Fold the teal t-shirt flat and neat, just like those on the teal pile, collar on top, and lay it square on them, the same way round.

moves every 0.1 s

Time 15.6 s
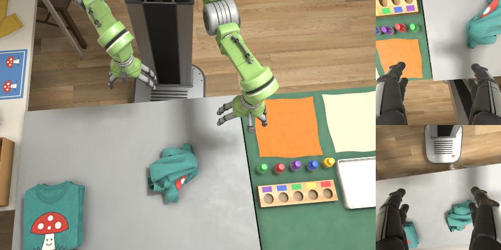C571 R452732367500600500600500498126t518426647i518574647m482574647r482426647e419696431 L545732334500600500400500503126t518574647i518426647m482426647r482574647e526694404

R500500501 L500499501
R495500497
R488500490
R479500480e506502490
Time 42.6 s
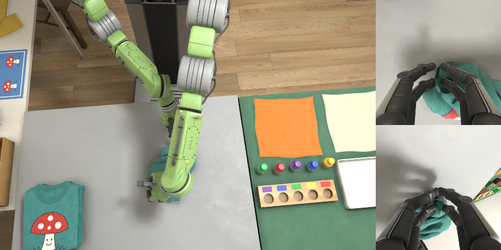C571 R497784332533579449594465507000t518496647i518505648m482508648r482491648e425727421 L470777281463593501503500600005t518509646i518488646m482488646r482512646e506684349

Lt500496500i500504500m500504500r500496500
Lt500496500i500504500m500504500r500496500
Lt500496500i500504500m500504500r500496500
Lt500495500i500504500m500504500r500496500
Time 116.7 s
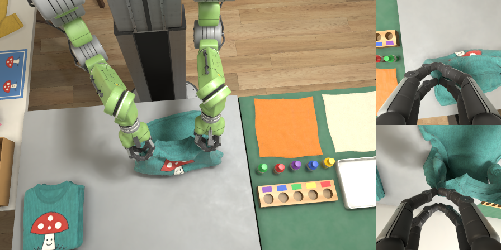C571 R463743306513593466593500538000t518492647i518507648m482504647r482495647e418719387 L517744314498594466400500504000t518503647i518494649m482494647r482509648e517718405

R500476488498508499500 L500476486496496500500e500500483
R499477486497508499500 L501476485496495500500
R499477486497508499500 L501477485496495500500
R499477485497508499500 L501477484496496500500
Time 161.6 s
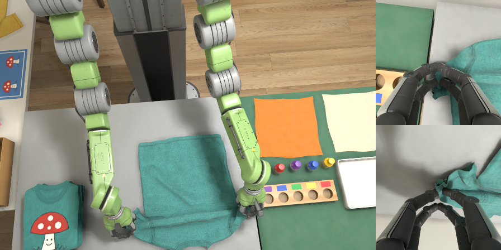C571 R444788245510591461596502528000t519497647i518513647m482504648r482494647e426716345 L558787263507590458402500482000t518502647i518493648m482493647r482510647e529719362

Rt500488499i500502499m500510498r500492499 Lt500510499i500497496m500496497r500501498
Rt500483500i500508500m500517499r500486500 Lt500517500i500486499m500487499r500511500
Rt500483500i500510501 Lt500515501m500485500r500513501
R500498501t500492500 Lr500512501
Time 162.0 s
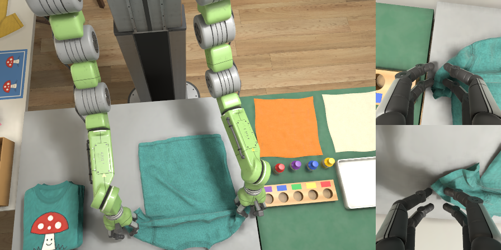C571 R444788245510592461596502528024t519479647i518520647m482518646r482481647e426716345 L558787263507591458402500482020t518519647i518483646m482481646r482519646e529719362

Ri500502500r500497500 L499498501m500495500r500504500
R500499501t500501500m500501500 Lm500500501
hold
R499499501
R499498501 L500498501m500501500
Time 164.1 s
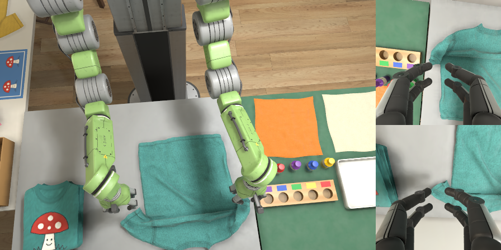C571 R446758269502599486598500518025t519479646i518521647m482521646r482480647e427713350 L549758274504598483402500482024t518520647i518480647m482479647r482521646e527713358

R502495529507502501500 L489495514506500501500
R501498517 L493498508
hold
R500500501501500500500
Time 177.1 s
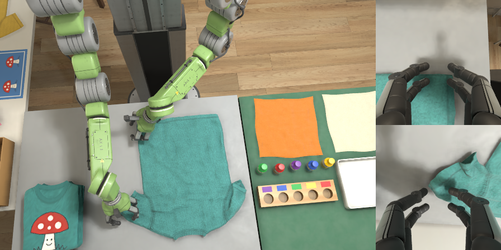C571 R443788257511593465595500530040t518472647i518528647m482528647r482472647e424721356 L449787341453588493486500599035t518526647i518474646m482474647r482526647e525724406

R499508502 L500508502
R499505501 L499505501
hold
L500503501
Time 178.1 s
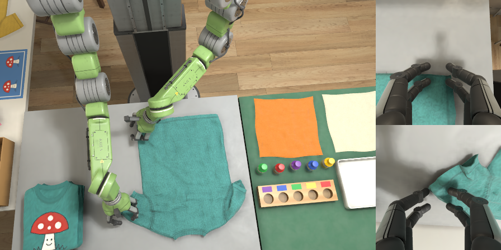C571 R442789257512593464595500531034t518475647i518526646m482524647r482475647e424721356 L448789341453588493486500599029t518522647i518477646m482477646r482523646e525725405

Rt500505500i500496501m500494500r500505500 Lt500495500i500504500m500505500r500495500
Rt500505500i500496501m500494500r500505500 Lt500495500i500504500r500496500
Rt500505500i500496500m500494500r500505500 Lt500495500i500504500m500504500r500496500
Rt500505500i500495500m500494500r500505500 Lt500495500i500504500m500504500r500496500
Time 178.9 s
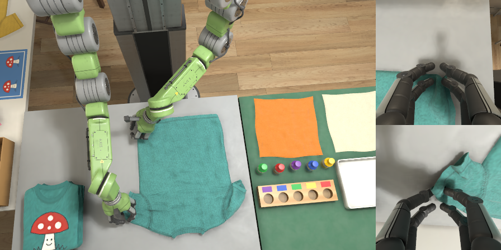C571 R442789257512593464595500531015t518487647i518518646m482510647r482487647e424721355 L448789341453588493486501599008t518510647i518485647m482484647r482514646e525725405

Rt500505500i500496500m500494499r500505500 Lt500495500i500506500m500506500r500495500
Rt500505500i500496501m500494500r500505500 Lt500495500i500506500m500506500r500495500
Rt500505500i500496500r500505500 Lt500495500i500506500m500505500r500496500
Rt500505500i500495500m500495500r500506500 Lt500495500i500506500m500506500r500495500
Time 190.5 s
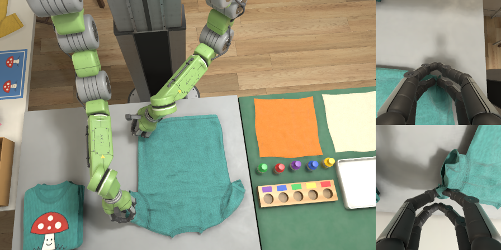C571 R446776258512593464596499528000t518497647i518513647m482504648r482494648e424720356 L450783341452587493486500599000t518502647i518493649m482488646r482503646e526724407

R512481502 L506491501500500501500
R514481502500501500500 L507492502
R515483503 L507492502500500501500
R516484503500501499500 L508492502500500501500
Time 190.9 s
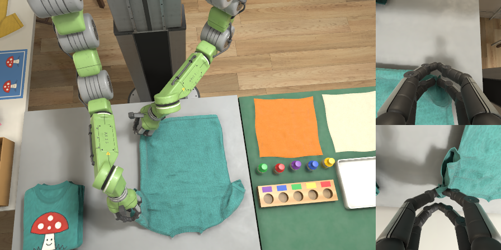C571 R452769259511593464596499527000t518497647i518513647m482504648r482494648e426719356 L453779341451587494486499599000t518502647i518493649m482488646r482503646e526723409

R517485503 L508493502
R518486503500501500500 L508494502499500501500
R519488504501501500500 L509494502
R520489504501501499500 L510494502500500501500
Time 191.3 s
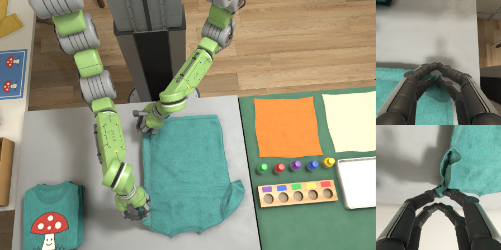C571 R460763260511593465597498525000t518497647i518513647m482504648r482494648e429717355 L457777341449586493486500599000t518502647i518493649m482488646r482503646e527722412

R520491504500501499500 L510496502
R521492504 L509497502500500501500
R521493504500501500500 L510496501
R521494504 L510497502500500501500
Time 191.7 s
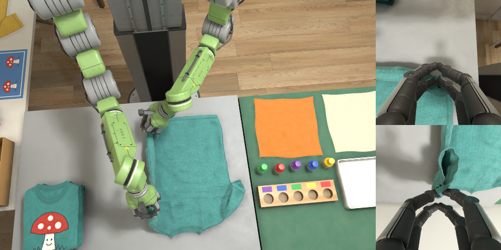C571 R469760261511593464597498524000t518497647i518513647m482504648r482494648e432716354 L462775342448585493486500599000t518502647i518493649m482488646r482503646e527721416

R522496504500501499500 L510498503
R522498504500501499500 L511499502
R522500504500501499500 L510499502499500501500
R522501504500501499500 L510500502
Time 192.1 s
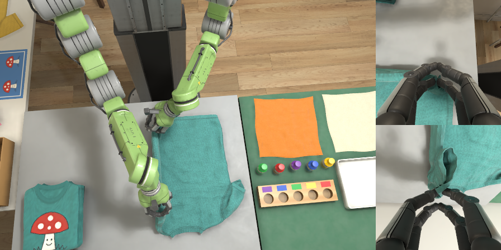C571 R477759262511593464597497522000t518497647i518513647m482504648r482494648e436715352 L466775342447585493487500599000t518502647i518493649m482488646r482503646e526720419

R521503504500501499500 L511501502500500501500
R521503504500501499500 L510501502
R521504504 L510502502
R521505504500501500500 L509502502500500501500
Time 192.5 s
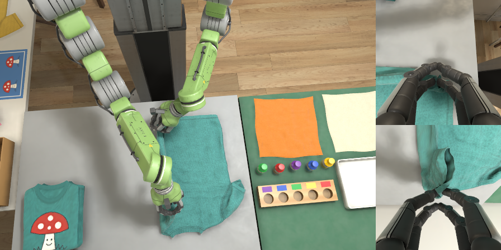C571 R488761264511593465598496521000t518497647i518513647m482504648r482494648e440714351 L471775343446584493487500599000t518502647i518493649m482488646r482503646e525719422

R520508504500501500500 L509503502
R519509504500501499500 L510504502
R518511504500501499500 L509505502500500501500
R518512504500501499500 L508505502
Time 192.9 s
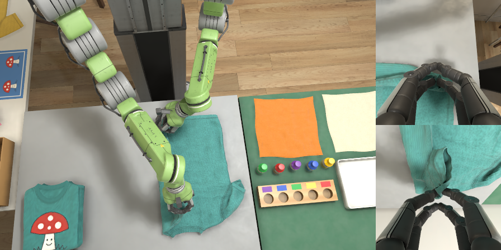C571 R496766265511593465598496519000t518497647i518513647m482504648r482494648e444713350 L475777343445583493487499599000t518502647i518493649m482488646r482503646e522719424

R516514504500501499500 L508506502
R515515503500501499500 L507506502499500501500
R513516503 L506507502
R512518503500501500500 L506508502
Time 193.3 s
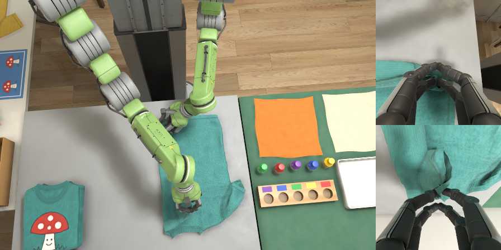C571 R503773266511593465598495518000t518497647i518513647m482504648r482494648e448713349 L478780344444582492487500599000t518502647i518493649m482488646r482503646e520719425

R510519503500502499500t501517491 L505508501500500501500
R507519502t501518490i500473487m500472483r500528484 L503508501
R505520502t501521487i500469483m500468479r500532480 L502509501
R504520502500501499500t501517491i500476489m500474485r500526486 L502509501500500501500
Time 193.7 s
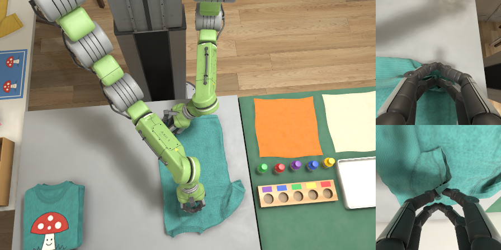C571 R506782267511593465599494516000t518497647i518513647m482504648r482494648e450712348 L480784344443581493487500599000t518502647i518493649m482488646r482503646e518720425

R502517502 L501507500
R500512501t501518490i500473487m500472483r500528484 L501505500
R500505500t500517491i500476489m500474485r500526486 L500502501
R499502501
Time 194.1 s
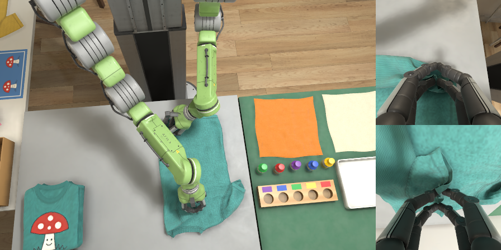C571 R507786267511593465599494515000t518497647i518513647m482504648r482494648e451712347 L480786344442581493487500599000t518502647i518493649m482488646r482503646e518720424

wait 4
L499500501
hold
R499498501
hold
hold
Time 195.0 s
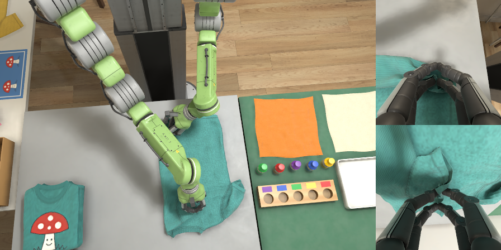C571 R506786267511593465599494515000t518497647i518513647m482504648r482494648e451712347 L480786344442581493487500599000t518502647i518493649m482488646r482503646e518720424

R499500501
hold
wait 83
L498496501499500502500
L498493501499501505500
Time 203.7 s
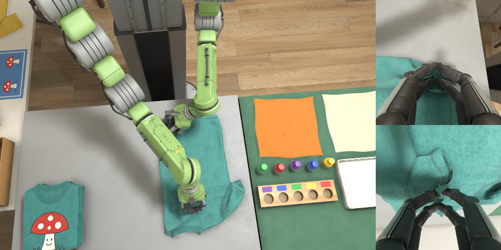C571 R506786267511593465599494515000t518497647i518513647m482504648r482494648e451712347 L480785344440580492487500599000t518502647i518493649m482488646r482503646e518720425

L499489501499503508500
L499487501499504511500
L498487501499504512500
L497489501499504512500
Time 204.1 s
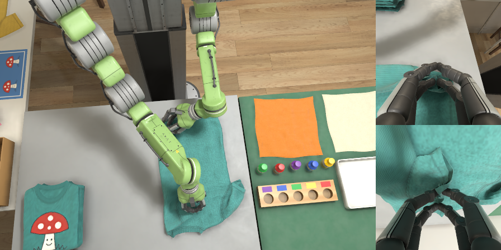C571 R506786267511593465599494515000t518497647i518513647m482504648r482494648e451712347 L479780344430571494492500600000t518502647i518493649m482488646r482503646e514720423

L497491501499504511500
L498494501499503511500
L498495500499503512500
L497497501500503512500
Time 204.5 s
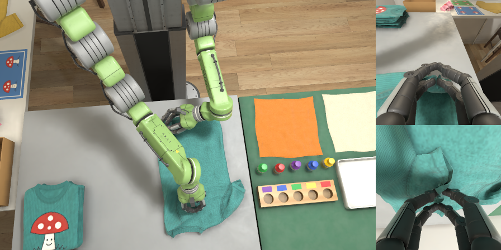C571 R506786267511593465599494515000t518497647i518513647m482504648r482494648e451712347 L478776344417556497497500600000t518502647i518493649m482488646r482503646e511722419

L497498501500502512500
L497499501500501512500
L497499501500501512500
L497500501500502511500
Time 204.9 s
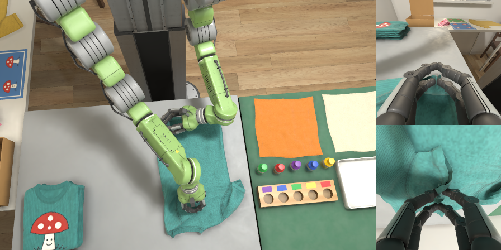C571 R506786267511593465599494515000t518497647i518513647m482504648r482494648e451712347 L477776345409540499499500600000t518502647i518493649m482488646r482503646e511723414

L499501501499501508500
L500502501500501505500
L501505502
L503508502500500501500
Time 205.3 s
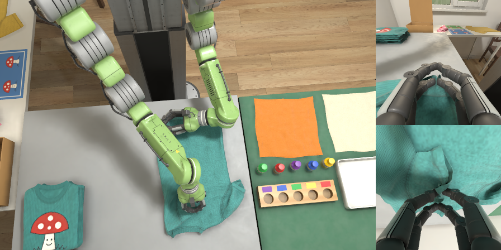C571 R506786267511593465599494515000t518497647i518513647m482504648r482494648e451712347 L477777345406534500500500600000t518502647i518493649m482488646r482503646e511724411

L505512502
L506513501
L506512502
L505509501
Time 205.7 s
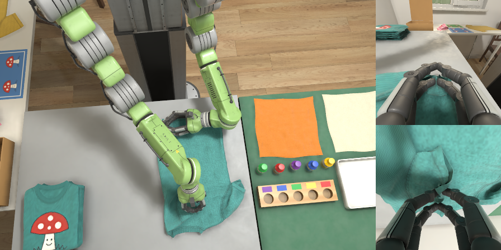C571 R506786267511593465599494515000t518497647i518513647m482504648r482494648e451712347 L480782345406534500500500600000t518502647i518493649m482488646r482503646e512725408

L502505501
hold
hold
hold
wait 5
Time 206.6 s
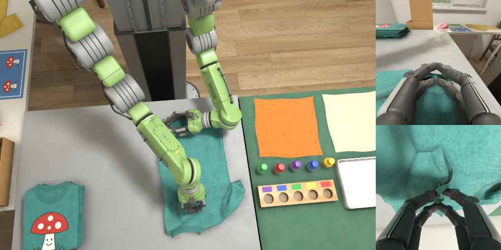C571 R506786267511593465599494515000t518497647i518513647m482504648r482494648e451712347 L480783345406534500500500600000t518502647i518493649m482488646r482503646e512726407

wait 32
L498496501
L496492500
L494488500
L492485500
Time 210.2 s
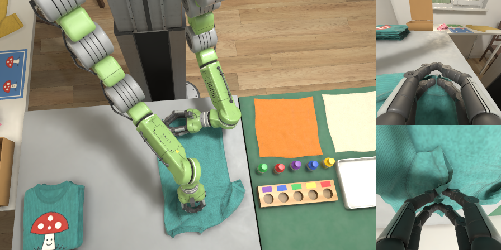C571 R506786267511593465599494515000t518497647i518513647m482504648r482494648e451712347 L479781345406534500500500600000t518502647i518493649m482488646r482503646e512725409

L490485500
L489487499500500500500
L488489499
L487491499
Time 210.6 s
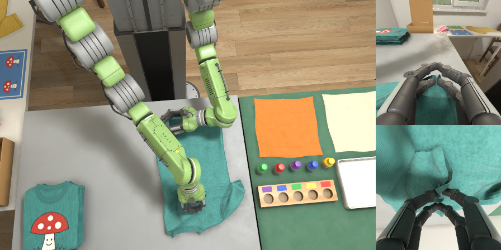C571 R506786267511593465599494515000t518497647i518513647m482504648r482494648e451712347 L476775344406535500500500600000t518502647i518493649m482488646r482503646e512724412

L486492499500500500500
L485493499
L483494499
L482495499
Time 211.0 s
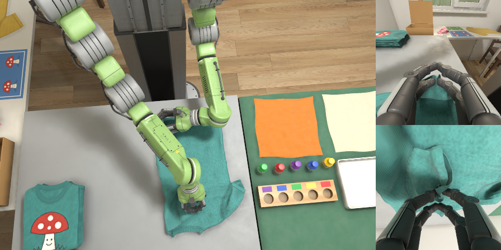C571 R506786267511593465599494515000t518497647i518513647m482504648r482494648e451712347 L469772343406535500500500600000t518502647i518493649m482488646r482503646e513723414

L484497499
L488498499500500500500
hold
hold
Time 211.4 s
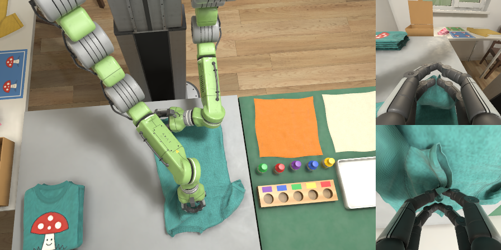C571 R506786267511593465599494515000t518497647i518513647m482504648r482494648e451712347 L464771343406535501501500600000t518502647i518493649m482488646r482503646e515723415

L499500501
hold
hold
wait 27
L503500502
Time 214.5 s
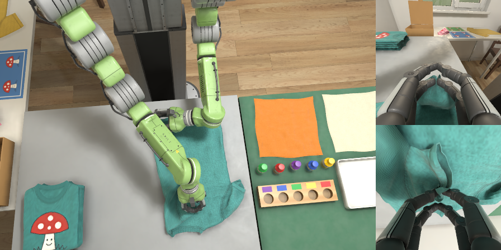C571 R506786267511593465599494515000t518497647i518513647m482504648r482494648e451712347 L464771343406535500500500600000t518502647i518493649m482488646r482503646e515723415

L506500503
L510501503
L513503503
L514503504
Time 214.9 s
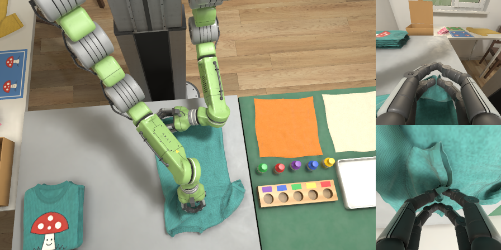C571 R506786267511593465599494515000t518497647i518513647m482504648r482494648e451712347 L469772344406535500500500600000t518502647i518493649m482488646r482503646e514723415

L513504504500500501500
L513505504e496504495
L513506503e496504494
L512508503e497503493
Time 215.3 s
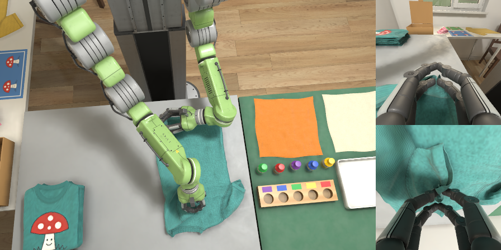C571 R506786267511593465599494515000t518497647i518513647m482504648r482494648e451713347 L475775345406534500500500600000t518502647i518493649m482488646r482503646e511724413

L512508503e498502492
L509508502e499502493
L506506502e500501495
L503503502e500501497
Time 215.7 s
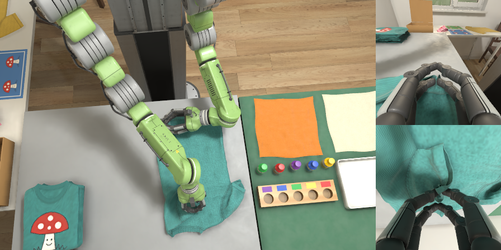C571 R506786267511593465599494515000t518497647i518513647m482504648r482494648e451713347 L479778346406533500500500600000t518502647i518493649m482488646r482503646e511725411

Le500500498
hold
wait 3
Rt501514492i500478490m500477487r500523487 Lt500471480i500544466m500541473r500463471
Rt501502496i500489495m500492493r500509493 Lt500489491i500525483m500524487r500481486
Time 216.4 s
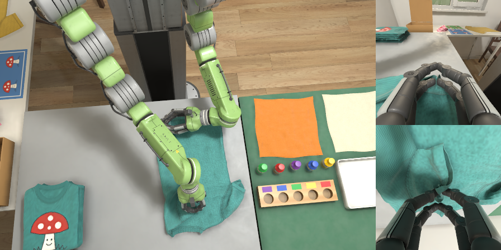C571 R506786267511593465599494515001t518497647i518513647m482504648r482494648e451713347 L479778346406534500500500600000t518502647i518493649m482488646r482503646e511725411

Rt501487499i500503499m500510498r500491498 Lt500512499i500496496m500499498r500508498
Rt500482500i500510500m500518499r500484499 Lt500519499i500482498m500488500r500520500
Rt500483500i500513501 Lt500519501m500484501r500522501
Rt500491500i500509501 Lm500487502r500517502
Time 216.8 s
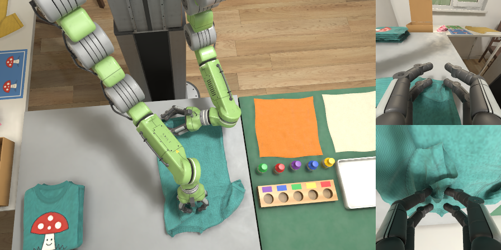C571 R506786267511593465599494515027t518478646i518521646m482520647r482480647e451713347 L479778346406534500500500600027t518522646i518479646m482478646r482522646e511725411

Rt500498500i500503500 Lm500495501r500506501
hold
Lr500499500
Lm500501500r500499500
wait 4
R502491501 L508496502
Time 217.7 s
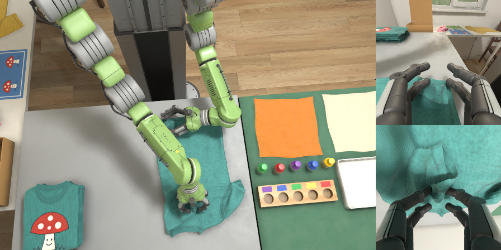C571 R506786267511593465599494515029t518477647i518522646m482522647r482478647e451713347 L479778346406534500500500600033t518525647i518476646m482476647r482525647e511725411

R504482501 L518493504500500499500
R504475502 L527490503500500496500
R501474503501500501500 L531488502500500493500
R495475506503501501500 L531487499500499489500
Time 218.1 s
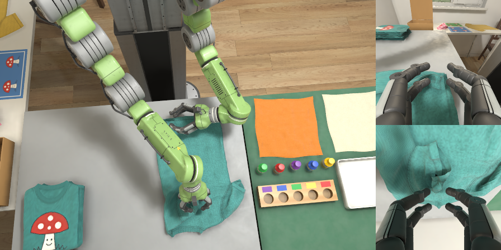C571 R508777267511593465599494515029t518477647i518522646m482522647r482478647e451712348 L490774347408539500500500600033t518525647i518476646m482476647r482525647e509723408

R490478508504501501500 L527488497500499487500e498496498
R485481510504500501500 L525488494500499485500e499498498
R482483511504500502500 L523489493500499484500
R480485512504500502500 L522489492501498484500
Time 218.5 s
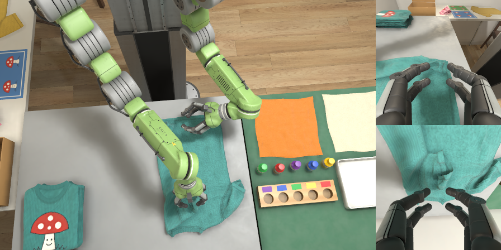C571 R502769271509595470599495514029t518477647i518522646m482522647r482478647e448712350 L501770344418557498497500600033t518525647i518475646m482476647r482525647e508722408

R479486512504500501500 L521490493501498485500
R479487511504499501500 L521490493501497486500
R479488510504498502500 L521491494502494487500
R479488509504497503500e496501501 L522491494503491489500e501492497
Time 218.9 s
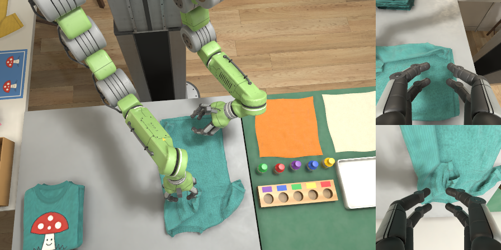C571 R494764276508597476599496515029t518477647i518522646m482522647r482478647e443714353 L511767341432573495492499600033t518525647i518475646m482476647r482525647e509720407

R478488509505496503500e497502500 L522491494504490490500e502490497
R478489509505495503500 L521491494505490490500
R476490509504495503500 L520492494505490489500
R475490509504496503500 L520492493504489489500
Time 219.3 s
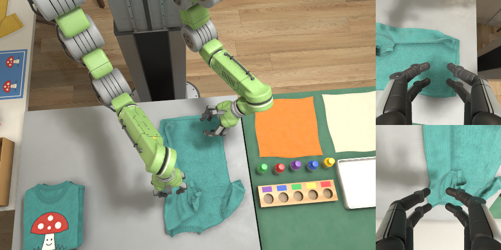C571 R485759280506598482598498522029t518477647i518522646m482522647r482478647e440714354 L521763338444583491476495597033t518525647i518475646m482476647r482525647e510717405

R474491508504496503500 L519492493504489490500
R473492508505496503500 L519492493504489490500
R473493508505496503500 L519492494504490490500
R478494507504496503500 L515494495503492492500
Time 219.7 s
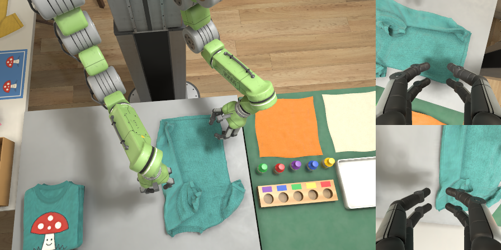C571 R473756283503599489596500528029t518477647i518522646m482522647r482478647e436714355 L530761334459590488460494592033t518525647i518475646m482476647r482525647e511717404

R484496505 L510495496502494494500
R491498502501499501500 L505497498501496496500
hold
hold
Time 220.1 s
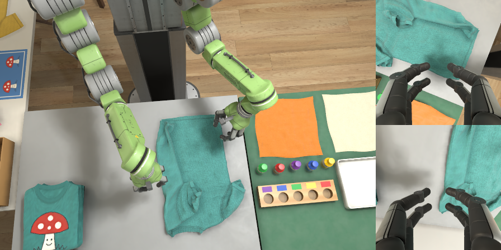C571 R469755284501600491595501530029t518477647i518522646m482522647r482478647e434713356 L533759333465593488454494589033t518525647i518475646m482476647r482525647e512717403

hold
hold
hold
Le501503498
L499500501
